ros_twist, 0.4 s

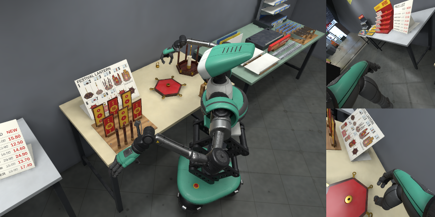R 391 -482 213, 0 1 -100, 99 -13 0, 30, tips 15 25 124, 24 69 125, 7 69 126, -10 40 66, -21 39 59. L 494 553 331, 1 0 -100, -89 -45 -1, 96, tips 15 12 123, 21 -106 124, 4 -106 125, -13 -107 122, -28 -104 102. Base. Camera 290 1180 1323, 5 -72 -69, -100 -10 3

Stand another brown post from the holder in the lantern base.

right_twist: {linear: {x: 0.069, y: 0.219, z: 0.007}, angular: {x: -0.01, y: 0.02, z: -0.04}}
right_gripper: {position: 0.030}
right_thumb: {thumb_x: 0.000, thumb_y: 0.000, thumb_z: 0.000}
right_index: {index_x: 0.000, index_y: 0.000, index_z: 0.000}
right_middle: {middle_x: 0.000, middle_y: 0.000, middle_z: 0.000}
right_ring: {ring_x: 0.000, ring_y: 0.000, ring_z: 0.000}
right_little: {little_x: 0.000, little_y: 0.000, little_z: 0.000}
left_twist: {linear: {x: 0.000, y: 0.000, z: 0.000}, angular: {x: 0.00, y: 0.00, z: 0.00}}
left_gripper: {position: 0.096}
left_thumb: {thumb_x: 0.000, thumb_y: 0.000, thumb_z: 0.000}
left_index: {index_x: 0.000, index_y: 0.000, index_z: 0.000}
left_middle: {middle_x: 0.000, middle_y: 0.000, middle_z: 0.000}
left_ring: {ring_x: 0.000, ring_y: 0.000, ring_z: 0.000}
left_little: {little_x: 0.000, little_y: 0.000, little_z: 0.000}
cmd_vel: {linear: {x: 0.000, y: 0.000}, angular: {z: 0.000}}
